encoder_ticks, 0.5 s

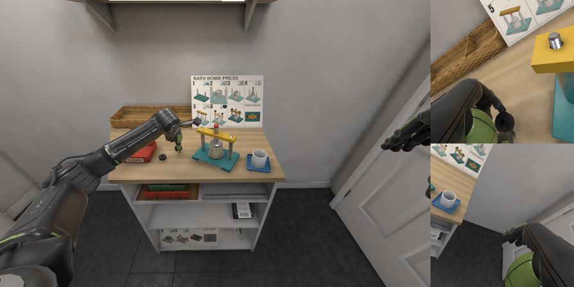R joints 119 61 -73 121 -88 101 -120, 390 -232 303, 0 0 -100, 100 0 0, 96, tips 15 -12 123, 21 106 124, 4 106 125, -13 107 122, -28 104 102. L joints 63 49 -54 87 40 -84 58, 599 360 45, 0 0 -100, -86 -51 0, 18, tips 15 -23 124, 15 -67 125, 7 -45 64, -10 -43 57, -21 -41 52. Torso joints 360. Camera 105 27 493, 76 24 -60, 30 -95 0
3402,2738,1221,3422,1046,3194,681,96,15,-12,123,21,106,124,4,106,125,-13,107,122,-28,104,102,2768,2606,1434,3037,2498,1092,2714,18,15,-23,124,15,-67,125,7,-45,64,-10,-43,57,-21,-41,52,360

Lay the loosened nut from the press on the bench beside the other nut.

3402,2737,1221,3423,1046,3194,681,96,15,-12,123,21,106,124,4,106,125,-13,107,122,-28,104,102,2736,2600,1428,3027,2480,1125,2726,2,15,-29,123,16,-60,124,7,-45,65,-10,-43,57,-21,-41,52,360
